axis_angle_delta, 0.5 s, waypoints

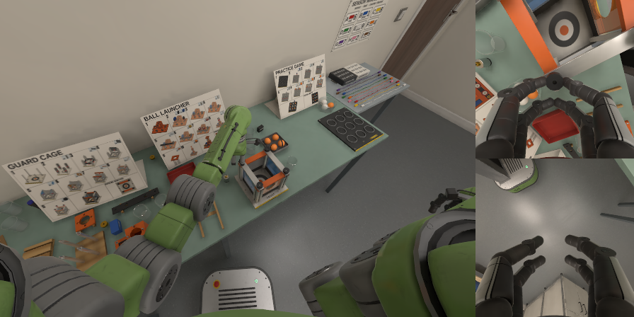R 232 -617 307, 0 0 -100, 93 -37 0, 32, tips 18 -24 146, 18 24 147, -18 24 147, -18 -24 147. L 578 -38 172, 0 -1 -100, -100 6 0, 21, tips 19 18 147, 18 -19 147, -18 -7 143, -18 6 143. Base. Camera 105 -7 848, 58 -4 -81, -6 -100 0

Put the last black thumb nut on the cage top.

right position: 0.0 0.0 0.0; rotation: 0.61 0.79 0.04 0.1; gripper: 3.3; thumb: 0.0 0.0 0.0; index: 0.0 0.0 0.0; middle: 0.0 0.0 0.0; ring: 0.0 0.0 0.0
left position: 1.7 -1.2 -0.1; rotation: 0.00 0.00 -1.00 64.7; gripper: 0.6; thumb: 0.0 -1.2 -0.4; index: 0.0 1.5 -0.5; middle: 0.0 0.4 -0.2; ring: 0.0 -0.4 -0.2
base: 0.0 0.0 0.0
